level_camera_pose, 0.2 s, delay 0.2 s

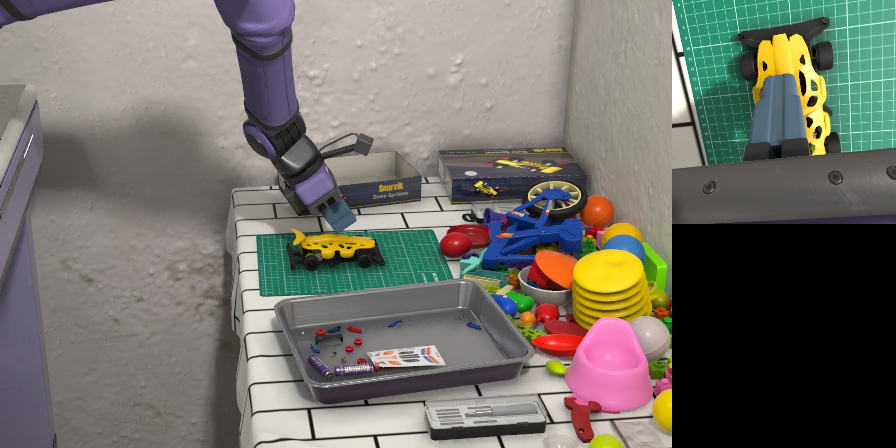R 12 707 1616, 55 83 8, 14 0 -99, 0. Camera 777, 0 40 91, 100 0 0
R503677654555583508514500401000

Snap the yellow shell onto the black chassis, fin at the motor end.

R503680654
